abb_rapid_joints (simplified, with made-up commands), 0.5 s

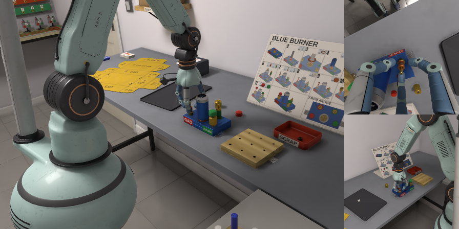R joints 7 17 123 2 33 -35, 380 -46 924, -1 0 -100, 89 46 -1, 32, tips 0 -24 147, 21 12 147, -21 12 146. Torso joints 276. Base. Camera -367 -664 1404, 64 61 -46, 65 -75 -9
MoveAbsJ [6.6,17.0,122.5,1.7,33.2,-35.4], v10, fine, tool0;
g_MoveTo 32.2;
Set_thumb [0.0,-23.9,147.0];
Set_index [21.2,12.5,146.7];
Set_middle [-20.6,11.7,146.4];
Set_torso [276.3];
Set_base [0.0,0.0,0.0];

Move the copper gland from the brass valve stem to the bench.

MoveAbsJ [6.8,17.0,122.5,1.8,33.2,-35.6], v10, fine, tool0;
g_MoveTo 12.6;
Set_thumb [0.0,-11.8,147.0];
Set_index [12.3,7.7,146.8];
Set_middle [-13.8,8.3,146.4];
Set_base [0.1,0.0,0.0];
